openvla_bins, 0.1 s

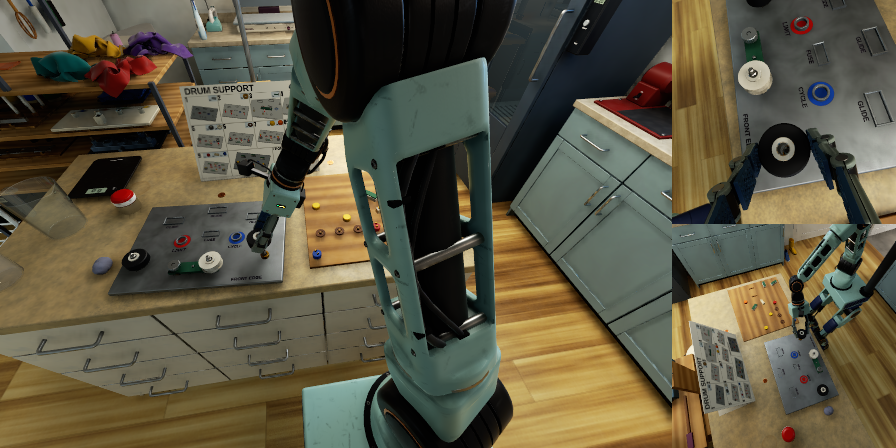R -185 27 658, -46 64 62, -13 -74 66, 56. Base. Camera 612, 0 -67 -74

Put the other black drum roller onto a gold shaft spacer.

128 129 129 128 128 128 94 128 128 128
